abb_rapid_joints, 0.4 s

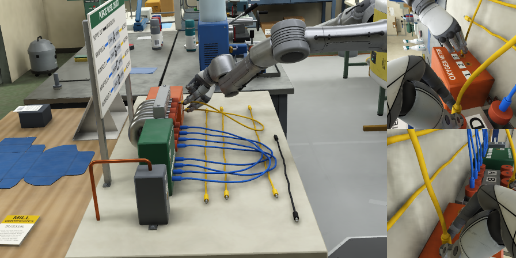R joints 48 53 -62 63 -45 25 44, 801 -288 51, 78 -3 -62, 0 100 -5, 2, tips 16 37 134, 17 61 135, 7 49 67, -11 47 60. L joints 91 28 -111 75 11 -12 39, 801 -90 152, 75 1 -66, 2 100 4, 1, tips 16 -38 134, 17 -63 135, 7 -48 67, -11 -47 60. Torso joints 765. Base. Camera 702 1628 724, 4 -93 -37, -100 -2 -5
T_ROB_R: MoveAbsJ [47.8,52.9,-62.5,63.0,-44.7,24.9,43.5], vmax, fine, tool0;
T_ROB_R: g_MoveTo 1.8;
T_ROB_R: Set_thumb [16.3,36.8,134.0];
T_ROB_R: Set_index [17.3,60.9,135.3];
T_ROB_R: Set_middle [6.8,48.6,67.3];
T_ROB_R: Set_ring [-10.9,46.8,60.4];
T_ROB_L: MoveAbsJ [91.4,27.6,-111.4,75.3,10.8,-11.8,39.4], vmax, fine, tool0;
T_ROB_L: g_MoveTo 1.5;
T_ROB_L: Set_thumb [16.5,-38.0,134.5];
T_ROB_L: Set_index [17.1,-62.9,134.9];
T_ROB_L: Set_middle [7.0,-48.5,67.5];
T_ROB_L: Set_ring [-11.5,-47.1,59.9];
Set_torso [765.5];
Set_base [0.0,0.0,0.0];

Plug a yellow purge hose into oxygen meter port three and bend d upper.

T_ROB_R: MoveAbsJ [48.0,52.5,-62.4,62.3,-44.6,25.2,43.2], vmax, fine, tool0;
T_ROB_R: g_MoveTo 0.4;
T_ROB_R: Set_thumb [19.4,66.1,120.8];
T_ROB_R: Set_index [23.4,31.0,120.5];
T_ROB_R: Set_middle [6.8,48.7,67.3];
T_ROB_R: Set_ring [-10.9,46.8,60.5];
T_ROB_L: MoveAbsJ [91.5,27.4,-111.5,74.6,11.1,-11.3,39.3], vmax, fine, tool0;
T_ROB_L: g_MoveTo 0.4;
T_ROB_L: Set_thumb [17.5,-66.2,123.4];
T_ROB_L: Set_index [22.1,-36.6,122.9];
T_ROB_L: Set_middle [6.8,-48.7,67.2];
T_ROB_L: Set_ring [-11.5,-46.4,60.2];
